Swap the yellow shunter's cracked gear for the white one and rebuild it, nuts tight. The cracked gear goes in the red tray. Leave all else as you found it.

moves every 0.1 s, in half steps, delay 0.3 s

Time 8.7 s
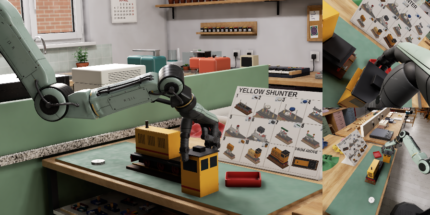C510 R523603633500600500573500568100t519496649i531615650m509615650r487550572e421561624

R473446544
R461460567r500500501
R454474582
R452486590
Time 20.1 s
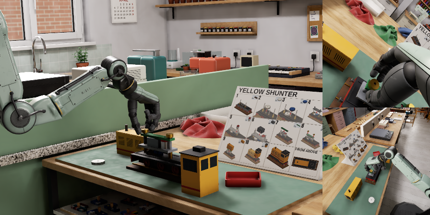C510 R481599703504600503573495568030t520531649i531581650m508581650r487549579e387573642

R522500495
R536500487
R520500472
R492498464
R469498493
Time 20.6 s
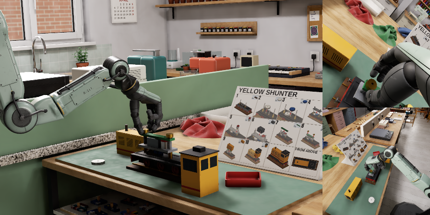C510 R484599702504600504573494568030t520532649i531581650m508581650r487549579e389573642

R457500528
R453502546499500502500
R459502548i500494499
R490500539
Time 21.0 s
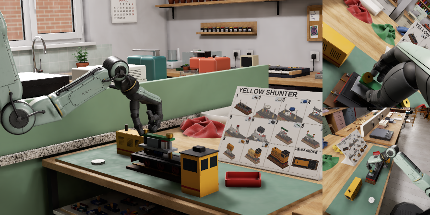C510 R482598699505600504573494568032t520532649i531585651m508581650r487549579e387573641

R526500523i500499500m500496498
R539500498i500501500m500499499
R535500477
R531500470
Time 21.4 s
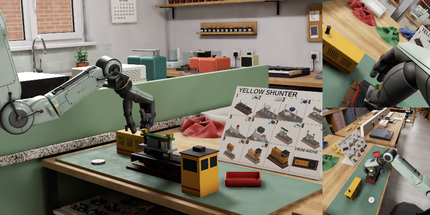C510 R478599708504600503573495568030t520531649i531580650m508581650r487549579e386573642

R528498466t496502499
R513498461t495505499
R489502460
R469502493t500501500
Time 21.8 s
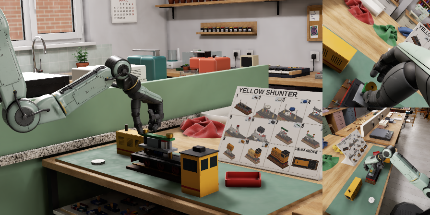C510 R485599703503600503573495568034t522528650i531581650m508580649r487549579e391572643

R459498529
R452498548
R459500548i500495499
R490502539
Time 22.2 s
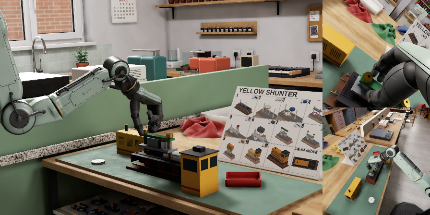C510 R483599699504600504574494568031t519532649i531585651m508580650r487549579e388573641

R527500521m500496499
R540498496
R535500477
R530500471
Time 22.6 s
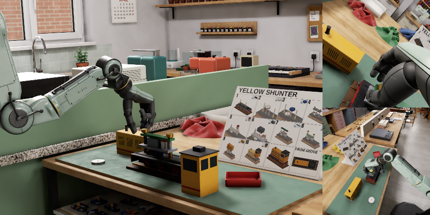C510 R478599708504600503573495568030t519532649i531581650m508581650r487549579e386573642

R528500466
R513500461t495505499
R491502461
R469500493t499501500
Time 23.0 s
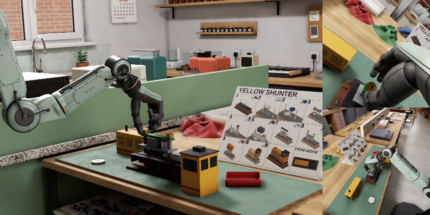C510 R485598703503600503573495568034t522528649i531580650m508580650r487549579e391572643

R457498528t501500500
R452500548
R458500549
R490500539
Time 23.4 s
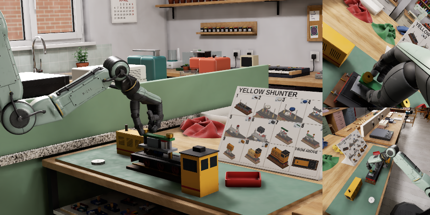C510 R483598699504600504574494568031t518532649i531584651m508580650r487549579e388573641

R525500520
R540500496
R537500478
R531500470
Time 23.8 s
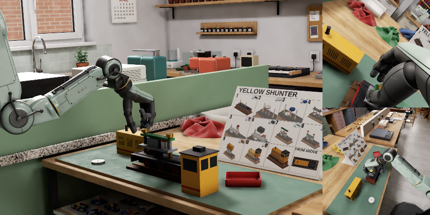C510 R478598708504600503573495568030t519532649i531580650m508581650r487549579e386573642

R528500466
R513500461t495505499
R491500461
R469500493t499501500
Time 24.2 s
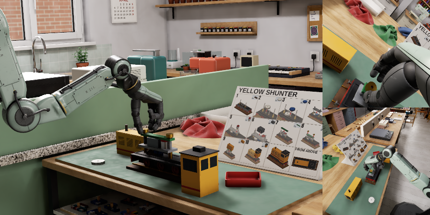C510 R485598703503600503573495568034t522528649i531580650m508580650r487549579e391572643

R456498529t501500500
R452500548
R459502548
R491502537
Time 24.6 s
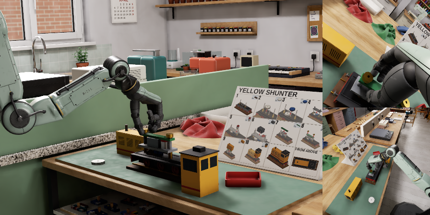C510 R483598699504600504574494568031t519532649i531584651m508580650r487549579e388573641

R525500520
R539498498
R537500478
R531500470
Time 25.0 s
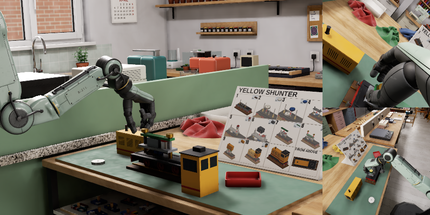C510 R478599708504600503573495568030t520532649i531580650m508581650r487549579e386573642

R528498466t495502500
R513500461t494505499
R489502460
R468500492t500501500
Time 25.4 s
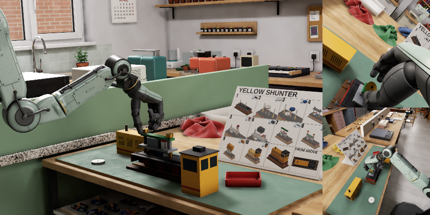C510 R485598703503600503573495568034t522528649i531580650m508580650r487549579e391572643

R458498530
R453500549
R459500548
R489500538
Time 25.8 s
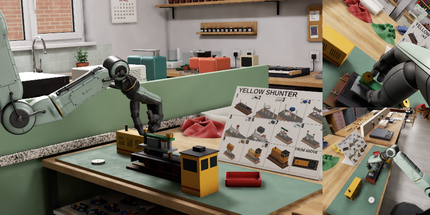C510 R483598699504600504574494567031t518532649i531585651m508580650r487549579e388573641

R525500520
R542500497
R537500478
R530500471
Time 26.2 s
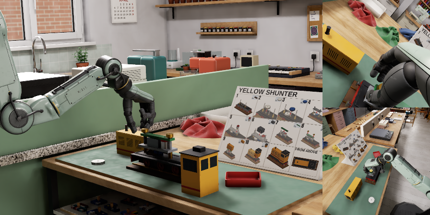C510 R478598708504600503573495568030t519532649i531580650m508581650r487549579e386573642

R528500466
R513500461t495505499
R489502460
R469500493t500501499
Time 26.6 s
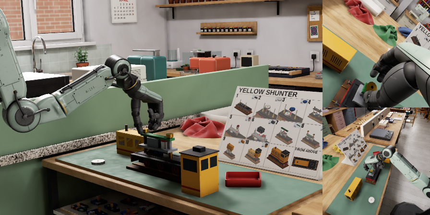C510 R485598703503600503573495568034t522528650i531580650m508580650r487549579e391572643

R459498529t501500500
R452500548
R456500548i500495499
R490500539
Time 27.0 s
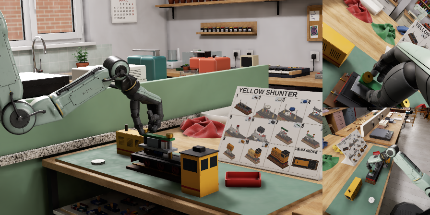C510 R483598699504600504574494568031t519532648i531584651m508580650r487549579e388573641

R527500521
R539500498
R533500481
R518500483
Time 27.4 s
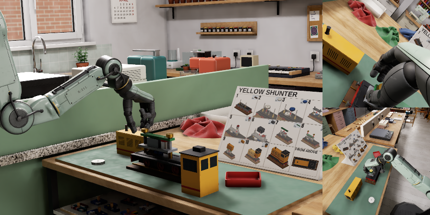C510 R478598708504600503573495568030t519532649i531580650m508581650r487549579e386573642

hold
Rt495504499
Rt495504499
R506500499t495505498
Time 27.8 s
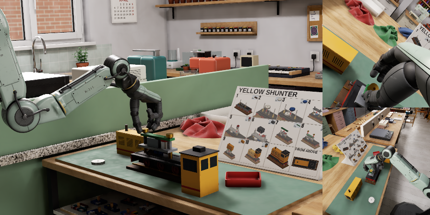C510 R483598705503600503573495568033t523528649i531580650m508580650r487549579e390572643

R516498486t495506498
R523498474t496507498
R510500464t497507499
R488502462t500503500
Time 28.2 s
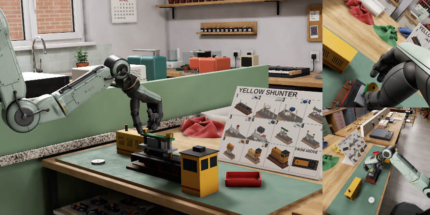C510 R484598705503600503573495568033t520528649i531580650m508580650r487549579e390572643

R468500492t502498501
R459498529
R453500549t502497501i500498500
R459500548i500495499
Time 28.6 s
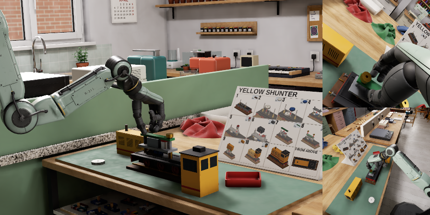C510 R484598698504600504573495568027t517535648i531580650m508580650r487549579e389573641

R489500538
R524500522
R540500499
R537500478
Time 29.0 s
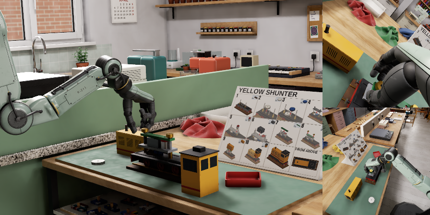C510 R477598707504600503573495568031t519531649i531580650m508582650r487549579e385573641

R531500470
R528500463t496503499
R511500460t496506498
R490500463t498504499
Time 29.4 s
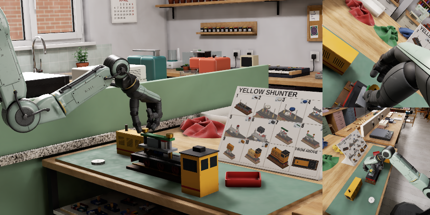C510 R483598705503600503573495568034t523527650i531580650m508580650r487549579e390572644

R469500493t500501500
R459498529
R452500548t501499500
R458502549
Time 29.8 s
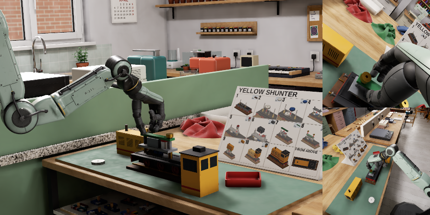C510 R484598698504600504573495568029t519533648i531580650m508580650r487549579e389573641

R490502539t500499500
R525500520
R540498496
R537500478
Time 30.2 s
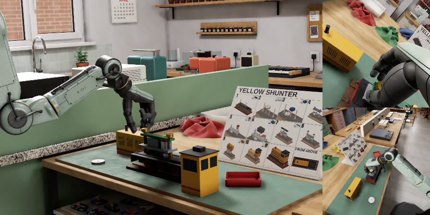C510 R476598707504600503573495568030t519532648i531581650m508582650r487549579e385573641

R531500470
R527500465t496503500
R510500461t496506499
R490500463
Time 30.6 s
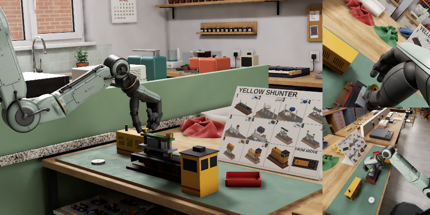C510 R484598705503600503573495568034t523527649i531580650m508580650r487549579e390572643

R469500493t500501500
R459498529
R452500548t501499500
R459502548
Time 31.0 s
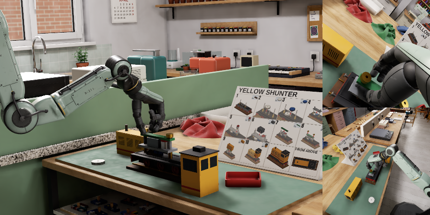C510 R484598698504600504573495568029t519532648i531581650m508580650r487549579e389573641

R490502539
R525500520
R540498496
R537500478
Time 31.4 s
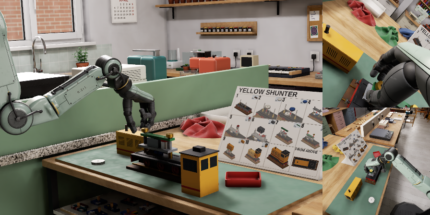C510 R477598707504600503573495568031t519532648i531581650m508582650r487549579e385573641

R530500471
R527500465
R511500460t495506499
R490500463
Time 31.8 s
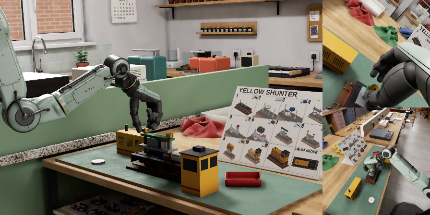C510 R484598705503600503573495568034t524527649i531580650m508580650r487549579e390572644

R469500493t500501500
R459498529
R452500548i500498500
R459502548i500495499
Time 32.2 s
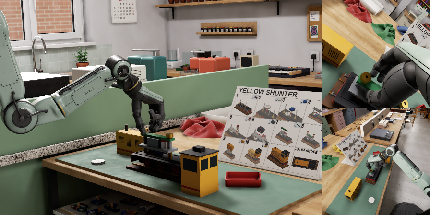C510 R484598698504600504573495568029t518532648i531581650m508580650r487549579e389573641

R490502539i500498500m501497499
R525500520m501496499
R540498496m500499500
R537500478
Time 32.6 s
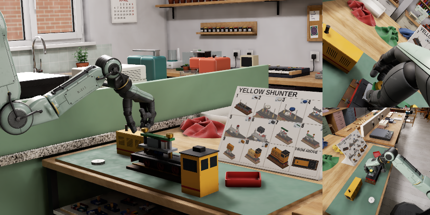C510 R476598707504600503573495568030t519532648i531580650m508582650r487549579e385573641

R530500471i500501500
R527500465m500501500
R513500461t495505499
R491500461
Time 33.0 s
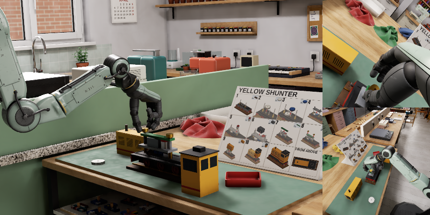C510 R484598705503600503573495568033t524528649i531580650m508580650r487549579e390572644

R469500493t499501500
R459500529t501500500
R452500548i500498500
R459500548i500495499
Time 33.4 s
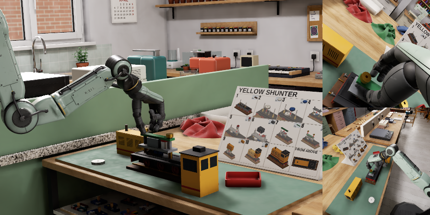C510 R484598698504600504573495568030t519532648i531581650m508581650r487549579e389573641

R490500539m500496499
R527500521m500495499
R540500496m500499500
R535500477
